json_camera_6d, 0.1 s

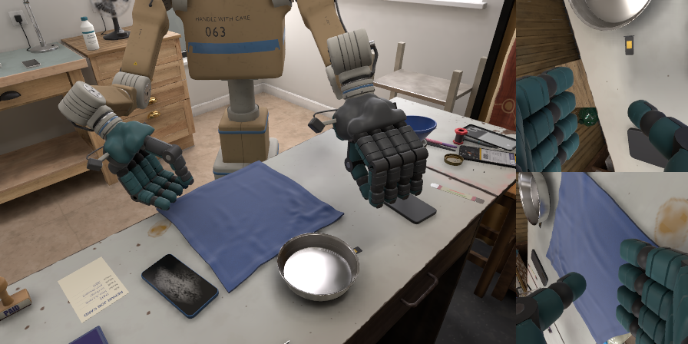R -187 27 815, 74 66 14, -58 52 62, 36, tips 0 -32 180, 43 30 183, 14 30 183, -14 30 183, -43 30 183. L 237 29 693, 24 97 5, -29 2 96, 59, tips 0 44 181, 43 -41 184, 14 -41 184, -14 -41 184, -43 -41 184. Camera 550, -6 -83 -55
{"right": {"position": [-0.187, 0.027, 0.815], "rotation": [-0.341, 0.539, -0.770, -0.583, 0.522, 0.623], "gripper": 0.036, "thumb": [0.000, -0.032, 0.180], "index": [0.043, 0.030, 0.183], "middle": [0.014, 0.030, 0.183], "ring": [-0.014, 0.030, 0.183], "little": [-0.043, 0.030, 0.183]}, "left": {"position": [0.237, 0.029, 0.693], "rotation": [-0.927, 0.247, -0.281, -0.286, 0.018, 0.958], "gripper": 0.059, "thumb": [0.000, 0.044, 0.181], "index": [0.043, -0.041, 0.184], "middle": [0.014, -0.041, 0.184], "ring": [-0.014, -0.041, 0.184], "little": [-0.043, -0.041, 0.184]}}

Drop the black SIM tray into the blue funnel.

{"right": {"position": [-0.187, 0.027, 0.815], "rotation": [-0.340, 0.540, -0.770, -0.582, 0.522, 0.623], "gripper": 0.036, "thumb": [0.000, -0.032, 0.180], "index": [0.043, 0.030, 0.184], "middle": [0.014, 0.030, 0.184], "ring": [-0.014, 0.029, 0.183], "little": [-0.043, 0.030, 0.184]}, "left": {"position": [0.218, 0.074, 0.677], "rotation": [-0.937, 0.236, -0.259, -0.259, 0.035, 0.965], "gripper": 0.060, "thumb": [0.000, 0.044, 0.181], "index": [0.043, -0.041, 0.184], "middle": [0.014, -0.041, 0.184], "ring": [-0.014, -0.041, 0.184], "little": [-0.043, -0.041, 0.184]}}
